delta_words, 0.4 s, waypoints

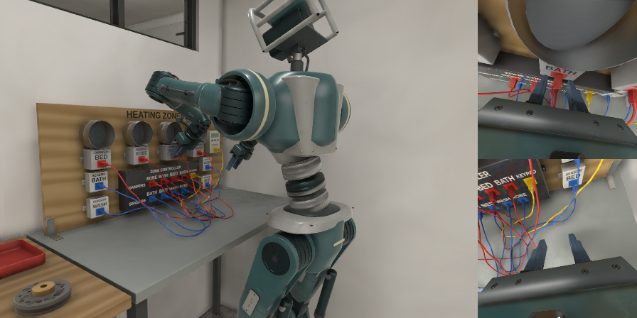R -26 211 1356, -47 82 31, 56 0 83, 44. L -271 152 1305, -58 71 40, 57 0 82, 37. Base. Camera 1188, 0 13 99, 100 -2 0

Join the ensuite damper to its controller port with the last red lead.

R right 0 tipaway 1 tipleft 1 L right 2 up 2 near 1 tipaway 0 open 7 B500500500
